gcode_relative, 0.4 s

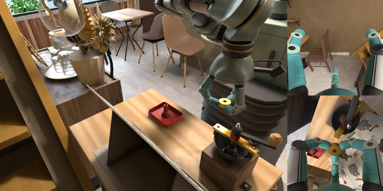R 421 103 216, 0 0 -100, 100 7 0, 23, tips 0 -20 131, 17 10 131, -17 9 132. L 399 508 381, 99 14 -7, 15 -89 43, 142, tips 0 82 147, 71 -41 147, -71 -41 147. Base. Camera 802 324 540, -43 -70 -57, -82 56 -7

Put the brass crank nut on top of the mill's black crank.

T1 G91 G1 X4.0 Y38.5 Z1.2 A0.1 B-0.2 C15.7 S8.1
T2 G91 G1 X0.0 Y0.5 Z-0.2
